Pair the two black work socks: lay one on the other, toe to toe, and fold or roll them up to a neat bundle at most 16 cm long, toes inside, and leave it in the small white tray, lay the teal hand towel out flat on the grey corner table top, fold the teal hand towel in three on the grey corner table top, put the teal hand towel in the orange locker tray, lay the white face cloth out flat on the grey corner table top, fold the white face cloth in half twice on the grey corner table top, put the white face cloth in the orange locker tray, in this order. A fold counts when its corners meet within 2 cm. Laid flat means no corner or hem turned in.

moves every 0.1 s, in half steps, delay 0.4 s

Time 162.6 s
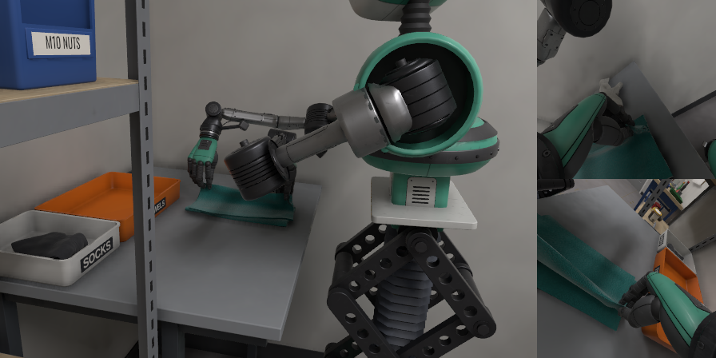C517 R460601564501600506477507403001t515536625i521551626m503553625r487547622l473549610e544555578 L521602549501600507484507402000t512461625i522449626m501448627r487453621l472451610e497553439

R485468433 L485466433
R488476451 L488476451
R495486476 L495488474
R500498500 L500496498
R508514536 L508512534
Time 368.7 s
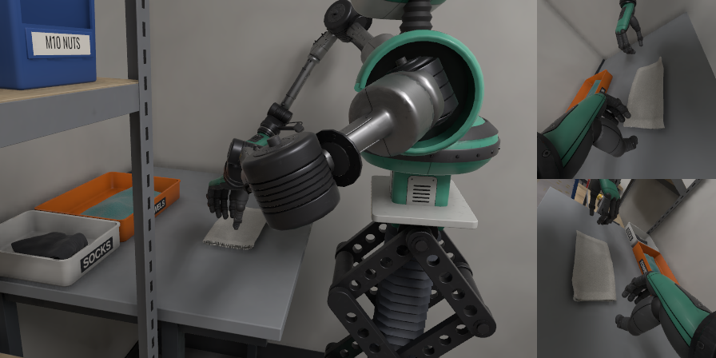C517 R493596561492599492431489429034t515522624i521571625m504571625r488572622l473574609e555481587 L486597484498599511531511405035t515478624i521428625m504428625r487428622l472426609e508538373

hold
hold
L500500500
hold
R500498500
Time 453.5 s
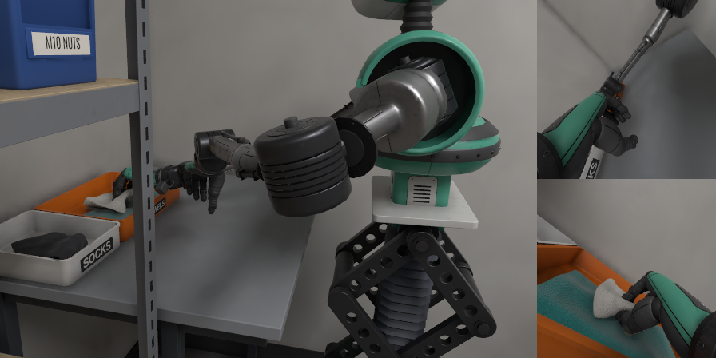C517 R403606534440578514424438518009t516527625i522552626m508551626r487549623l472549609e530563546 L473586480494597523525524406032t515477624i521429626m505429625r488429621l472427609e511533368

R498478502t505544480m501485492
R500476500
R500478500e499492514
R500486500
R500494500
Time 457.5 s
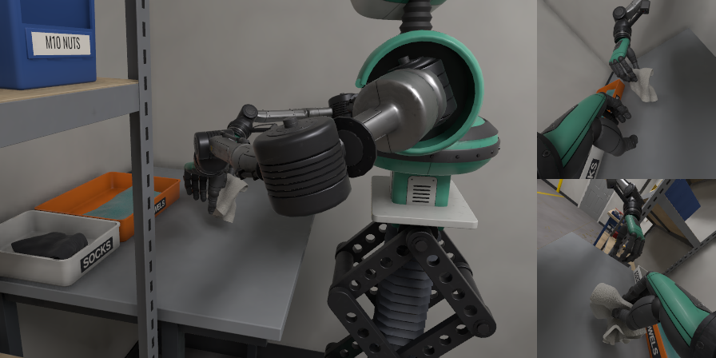C517 R477589523487594469464467413004t526529625i521551626m504546625r487547622l472549609e564546593 L473586480494597523525524406032t515477624i521429626m505429625r488429621l472427609e511533368

R517550529490498502500 L483526527528520505500
R512544535492498502500 L480532533530522505500
R512536539494498502500 L478536539530524503500
R510528543496500502500 L480538543530524501500
R512524545496500500500e510496504 L482534545530520501500
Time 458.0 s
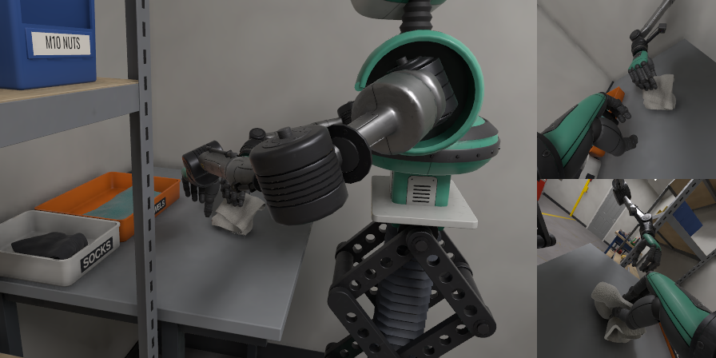C517 R488603525487589455475454415004t526530625i521552626m504546625r487547622l472549609e573553592 L470591485495592538513539409032t515477624i521429626m505429625r488429621l472427609e510538371

R512516547 L488532541528516501500
R512512547 L490528538526514501500
R512510547 L490528536524512499500
R510510545 L492526534522512499500
R507508528 L495516524514508499500
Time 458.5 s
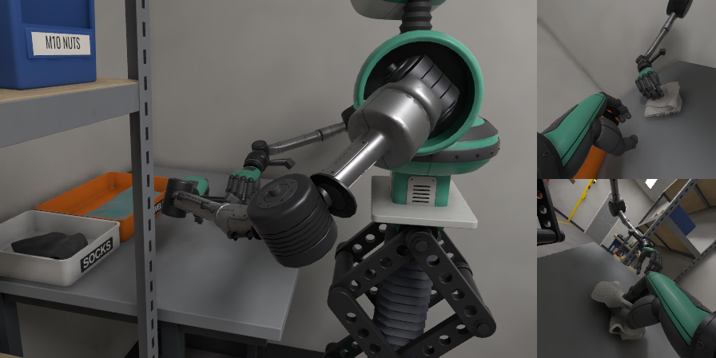C517 R490609534486586452476449417003t526531625i521552626m504546625r487547622l472549609e576554592 L466598496503581559498559419032t515477624i521429626m505429625r488429621l472427609e510555381

R503506512
L500500502
hold
hold
hold
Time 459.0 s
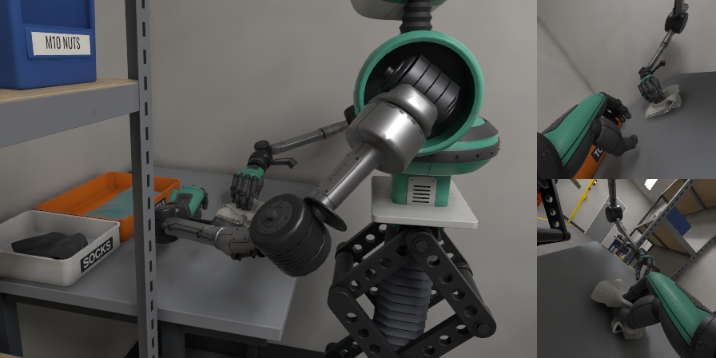C517 R492611543486586451476449417004t526531625i521552626m504547625r487547622l472549609e578552593 L464603504510569572492572431032t515477624i521429626m505429625r488429621l472427609e511567397

hold
L500500502
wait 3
R500502502510500496500t494537483i498479490m501494495r500503500l499503501
R500502504516500495500t491516494i500500499m500511500r499515502l497513502
R502500504520500495500t489490499i500520500m499525501r499529501l498526502
R502500504520500495500t489479500i500526499m499527501r500527500l500527500
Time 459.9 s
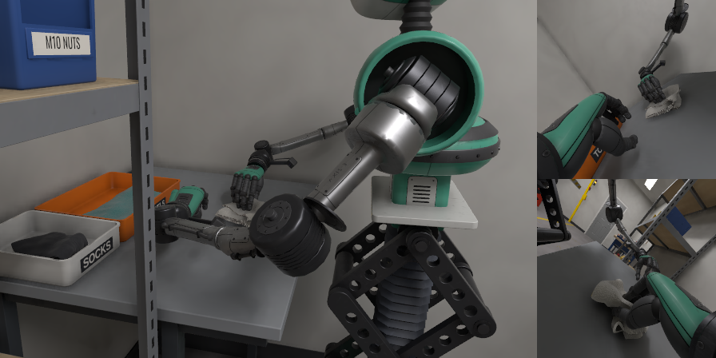C517 R492611543486586451476449417004t526531625i521552626m504547625r487547622l472549609e578552593 L464604504510570571492572431032t515477624i521429626m505429625r488429621l472427609e511567397

R500498504520500495500t491475500i500523497m500521499r502515499
R500496502518500495500t495480499i500517497m500514499r501510499l502508498
R502498502516500495500t497486498i500505499m500507499l502506498
R502498506514500497500i500499501r500504499
R502500506512500497500
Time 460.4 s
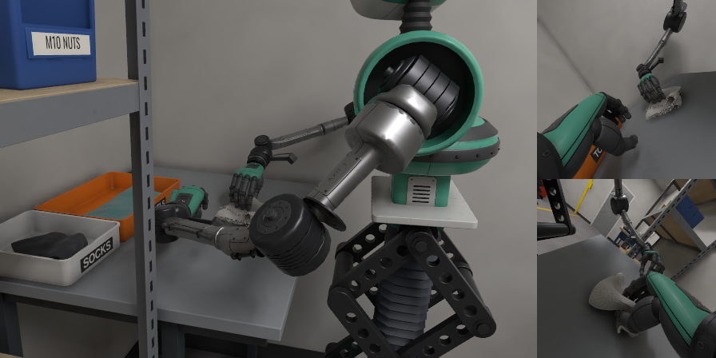C517 R493611545489592462475461412031t518524624i521571627m504570626r486573623l470574612e578549595 L464604504510570571492572431032t515477624i521429626m505429625r488429621l472427609e511567397

R500498506510500496500t502505501
R500498504508500496500t502508502i500499500
R502498504506500498500t502505502i500497500m500499500r500498500l500498500
R502498504506500498500t502518500i500489499m500494500r500493500l500493500
R502498506506500498500t502531495i500482498m500489499r500493500l500493500
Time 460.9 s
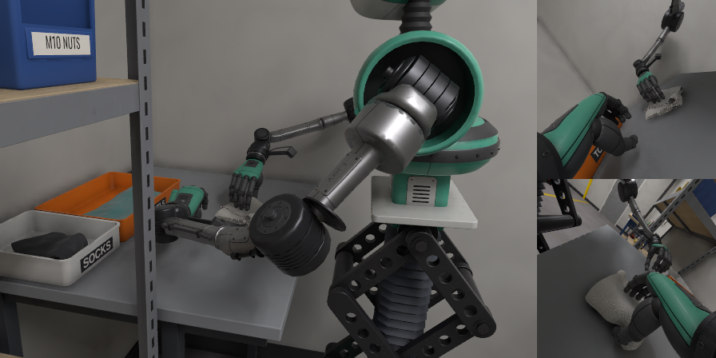C517 R493611546493597476473475407065t513503623i521583625m504583625r487583622l472585609e577546596 L464604504510570571492572431032t515477624i521429626m505429625r488429621l472427609e511567396

R502500506506500498500i500484497m500489498r500492500l500493500
R504500506t501513497i500489498m500489499r500490500l500490500
R504500506504500498500t500499501i500495500m500492500r500489500l500489500
R502496506504500498500t499495502i500497501r500491500l500491500
R502486504504500500500t499495502m500497501r500493500l500494500
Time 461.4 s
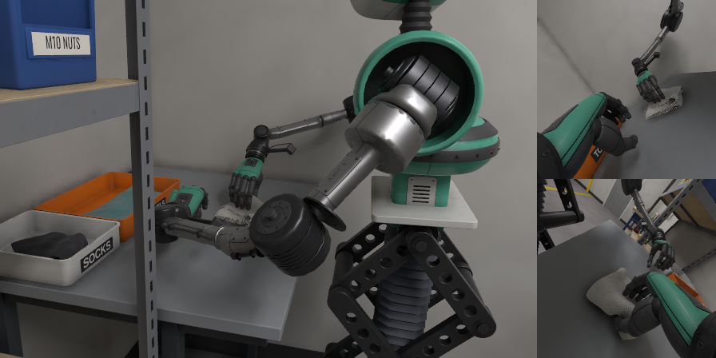C517 R494611548494598481473481406035t516524624i521572625m504577625r487577622l472579609e577545596 L464604504510570571492572431032t515477624i521429626m505429625r488429621l472427609e511567396

R502472506t499496501m500497501r500495500l500495500
R500456508r500496500l500496500
R501442512m500498500r500496500l500497500
R505426528502500498500t500499501i500499501
R508424542
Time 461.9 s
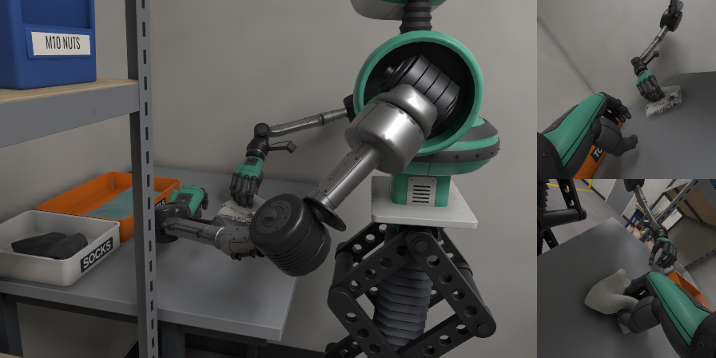C517 R494610549496599485473484405019t516530623i521563624m504565624r487563622l472565609e577544597 L464604504510570571492572431032t515477624i521429626m505429625r488429621l472427609e511567396

R506446534m500499500r500499500l501498500e512464511
Rt500501500i500498500m500498500r500498500l500497500
Ri500498500m500498500l500497500
Ri500498500m500498500r500498500
Rt500502500i500498500r500498500
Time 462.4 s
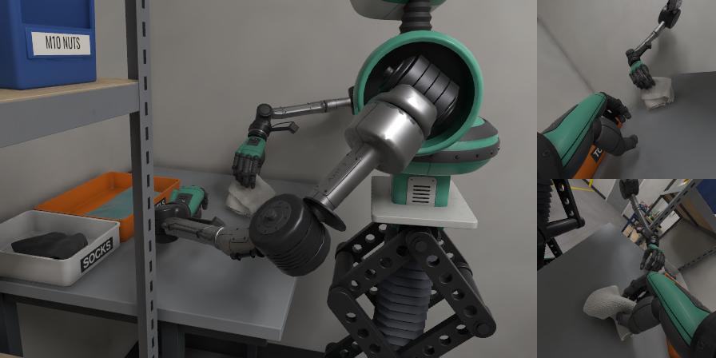C517 R495593556496599487472486405021t515527624i521562625m504563625r487558622l472560609e581534600 L464604504510569571492572431032t515477624i521429626m505429625r488429621l472427609e511567397

Rm500498500l500499500
R500500500r500498500
Rt500502500i500498500m500498500l500498500
hold
Rt500503500r500498499
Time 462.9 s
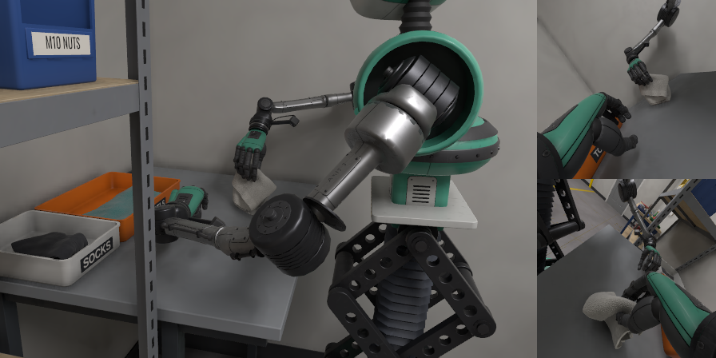C517 R496592557496599486472486405018t515527625i521560626m504560625r487555622l472557609e581534600 L464604504510570571492572431032t515477624i521429626m505429625r488429621l472427609e511567397

Ri500498499m500498500l500498500
Rt500504499r500498500
Ri500497500m500498500r500498500
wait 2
Rm500498499r500499500l500499500
Rt500504499i500498499
R498500498t500506499i500497499
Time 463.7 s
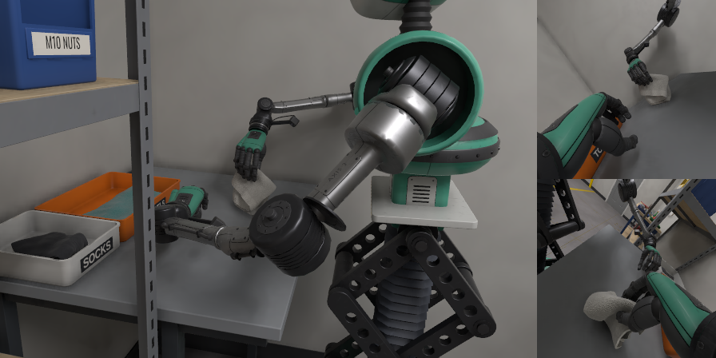C517 R496592557496599486472486405014t516528625i521558626m504558626r487552622l472553609e581534600 L464604504510570571492572431032t515477624i521429626m505429625r488429621l472427609e511567396

R494512490498500502500t501516496i499492497m501496498 L498498492498500502500
R491524480494500502500t502528490i499486494m501492497 L495496484494500502500
R487534471492500502500t504539482i498480491m501489495r500499500 L491494478490500502500
R485534469490500504500 L491492480490500502500
R485532467492498504500t504537482i496481491m500489495r501497499l501499500 L489492477490500502500
R485528467492496502500i492483492m500488494r501496499l500498500 L489490475490500500500
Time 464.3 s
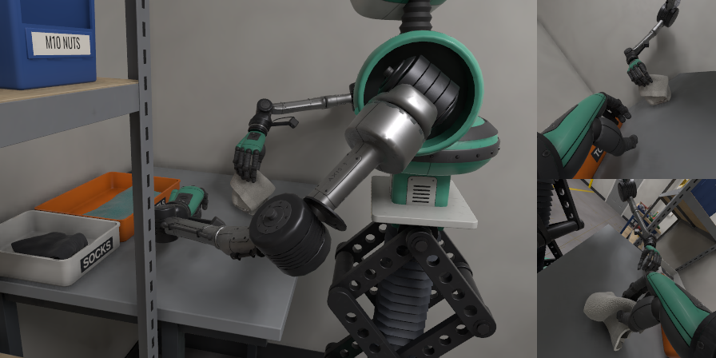C517 R495595555495599485473484405009t515532624i521555625m504556625r487552622l472552609e580536600 L464603503509571570491571430032t515477624i521429626m505429625r488429621l472427609e511566395

R486526465494496502500t504538481i494481491m500487494r501495499l500498500 L489490473490500502500
R484528463494496502500i499478491 L489490475490500502500e491476482
R484526463494496502500i500478490l500499500 L487492473490500502500e491474484
R484526465494496502500t506539482i499478490m502487495r500496499l500499500 L487490475490500502500e491478486
R489518475496496502500t506539481i499478489 L493494482e496486490
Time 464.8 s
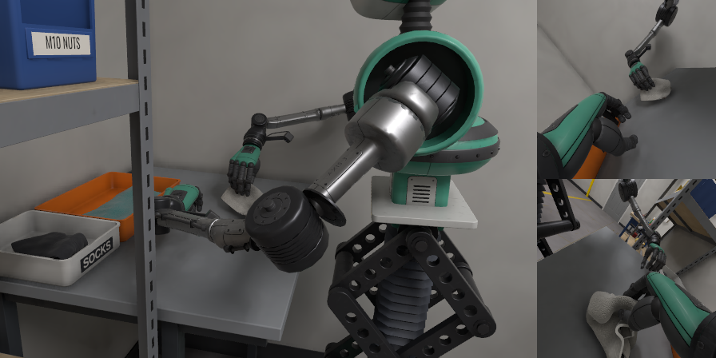C517 R491602547494597478474477406007t514533624i520555625m504555625r487551623l472551609e576542597 L461602497508576564491565424032t515477624i521429626m505429625r488429621l472427609e509562392

Rt506540481i499477490m503487494
Rm503486493
hold
Rt505541480i498477489
Rt505541481m502486493
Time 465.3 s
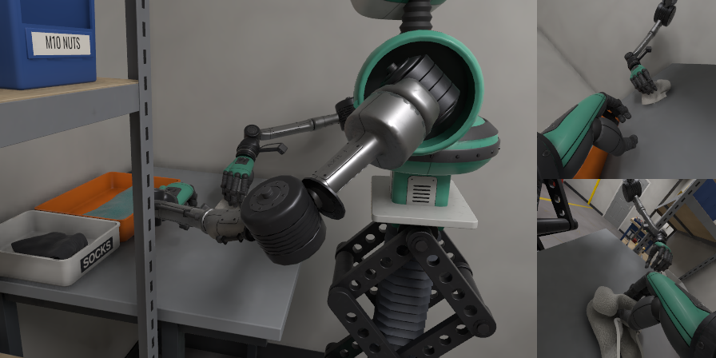C517 R487607539494596473479472406006t515533624i520554626m503555626r487550623l472549609e570549593 L459600491507581558490559420032t515477624i521429626m505429625r488429621l472427609e508557388

R502502500502500500500t504532487i499485493m502493496r500503499l499505501
R502502502504500500500t501508497i500507500m500509499r499518501l498517502
Rt500485500i499521500m500517499r500527500l500529500
R502502504504500498500t499479500i499523499m500521499r501520499
R502500504504500498500t500478500i498520498m500517499r502508498
R500498504504500498500t500485499i499509499m500509500r501506498l501506499
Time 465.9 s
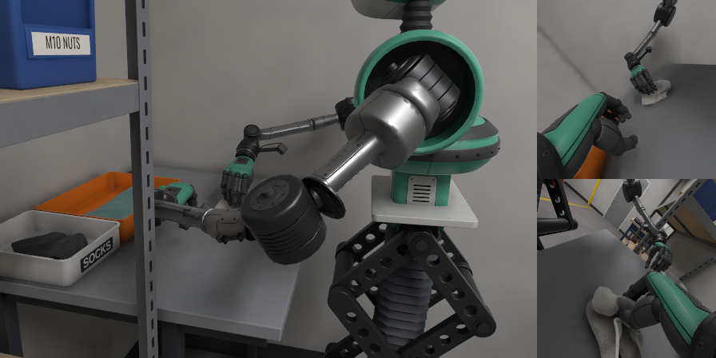C517 R487607539494596473479473406007t515532625i522553626m504555627r486551623l472551609e570549593 L459600491507581558490559420032t515477624i521429626m505429625r488429621l472427609e508557388

R500498502504500500500t500490498i500502500m500502500
R500498502504500500500
R502498502504500498500i500498500r500501500
R502498502504500498500t500499500i500499500
R502498502504500500500t500501501
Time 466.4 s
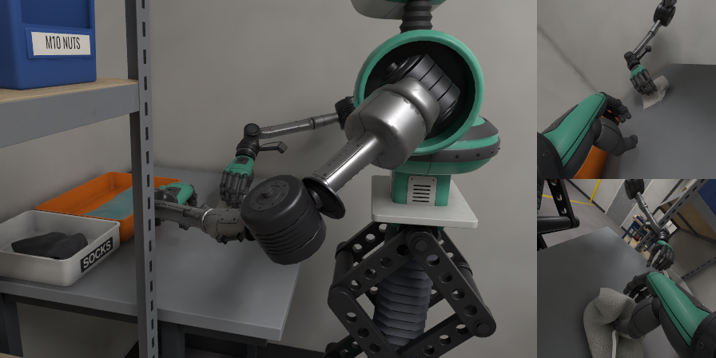C517 R487607540495597477478476405053t515513624i520581625m504580625r487577622l472580609e570548594 L459600491507581558490559420032t515477624i521429626m505429625r488429621l472427609e508557388

R500498502504500500500t500502501
R500498502504500498500t500503501
R500498502504500498500t500503501
Rt500503501
Rt500503501
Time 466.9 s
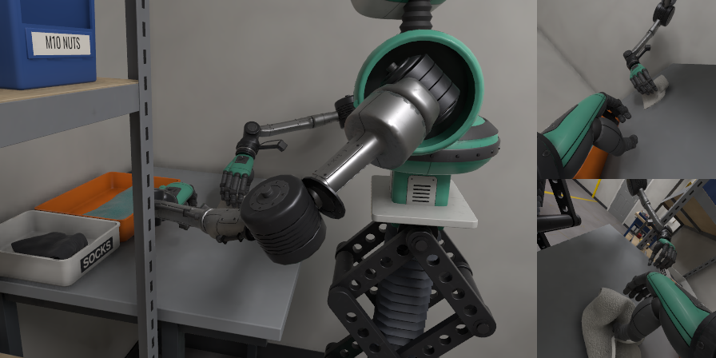C517 R488607541495598480478480405056t515509623i521579625m504580625r487580621l472582609e570547594 L459600491507581558490559420032t515477624i521429626m505429625r488429621l472427609e508557388

hold
Rt500502500
hold
hold
R502476502t500505500i500496500m500495500r500496500l500495500 L504496510492500500500t500504500i500496500m499496500r500496500l500496500
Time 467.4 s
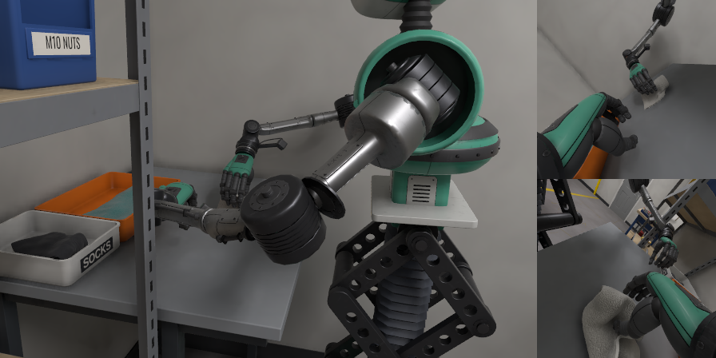C517 R488607541496598483478482404051t515513625i521579625m504580625r487580621l472582609e570547594 L459600491507581558490559420032t515477624i521429626m505429625r488429621l472427609e508557388

R502454508i500495500r500495500 L507492520484500501500
R501442520502502500500t500505499i500498500m500499500r500494500l500494500 L511486529478500503500
R503448530504504500500t501515497i500492499m500496499r500494500l500495500 L514484535474498503500
R504458546506506498500t500500499i500499500m500499500r500499500l500501500 L518480543472498503500
R505466560506508498500t500496500r500502500l500502500 L520480547468498503500
R507472568506508496500t499493501 L520480549466498504500e454444534
R507472570508508496500t500497501r500501500 L518478549466496504500e454442542
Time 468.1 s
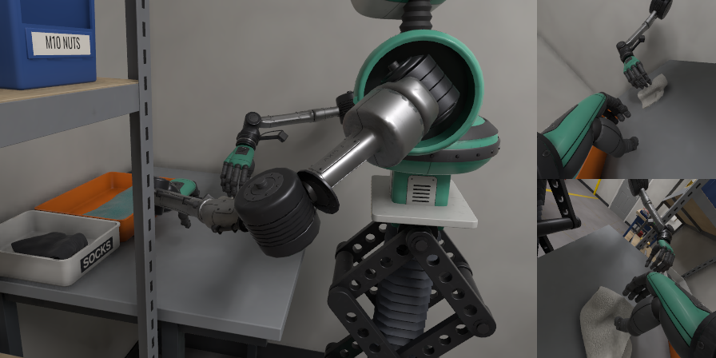C517 R488600543496599483478483404041t515519625i521575625m504575625r487575621l472576609e571544596 L460599494507586551489551415040t515480624i521426626m504425625r488425621l472424609e505554388

R505474570508508496500 L518478549466496504500e458444552
R505474564508508498500 L518480545468496503500e463452556
R504482540506506498500 L513486529480498503500
R501494516 L506494510
R500498500
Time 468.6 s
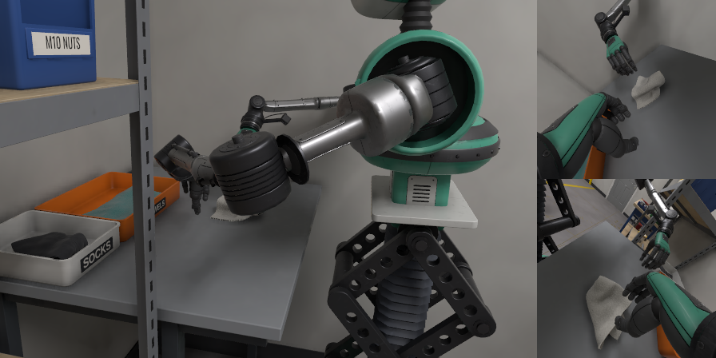C517 R490590560497599490471490405040t515519624i521574625m504574625r487575622l472576609e576536599 L465595506503597522490522403040t515481624i521425626m504425625r488425621l472423609e493539398

hold
hold
hold
R500500504 L504502508498484498500
R500500506 L505504514498468496500
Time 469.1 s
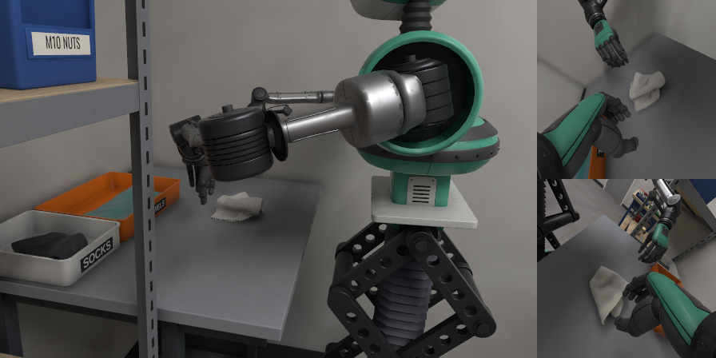C517 R490587567498600493467493406040t515519624i521574625m504574625r487575622l472576609e578534600 L467593510501599510491510401040t515481624i521425626m504425625r488425621l472423609e490535403

R500500508 L507504518498460494500
R502500506 L509504518498460494500
R500500508 L509504518496462496500
R500500508 L509504518496460496500
R500500508 L507504516498460496500
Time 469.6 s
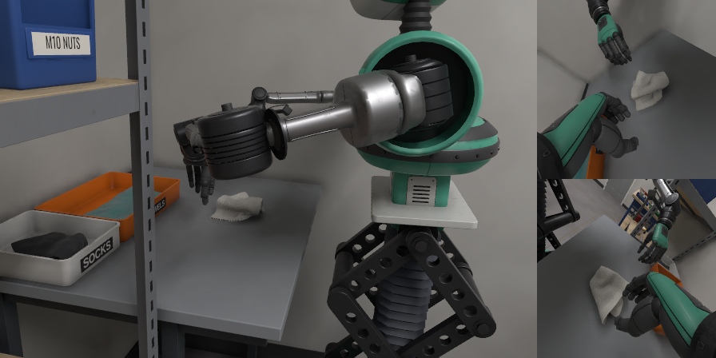C517 R490587568498600494467493406040t515519624i521574625m504574625r487575622l472576609e578534600 L468593512502600509505509401040t515481624i521425626m504425625r488425621l472423609e489534404

R500500506 L507506516498460494500
R500498508 L509506516496460494500
R500498508 L507506516496460496500
R502500508 L507508516498460496500e499512528
R502502506 L507510514498460496500
